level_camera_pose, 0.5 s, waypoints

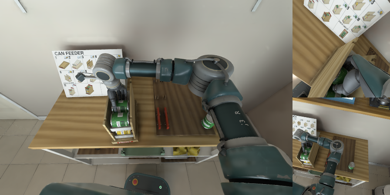R -145 451 306, 7 88 -46, -8 47 88, 59, tips 15 8 125, 21 82 126, 5 82 125, -13 81 122, -27 77 109. Base. Head 9 52. Camera 1450, 0 79 62, 100 0 0
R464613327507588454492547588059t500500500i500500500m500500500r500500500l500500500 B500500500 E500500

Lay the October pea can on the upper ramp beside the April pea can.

R464613326507588453492547588073t500492500i500510500m500510500r500510500l500514499
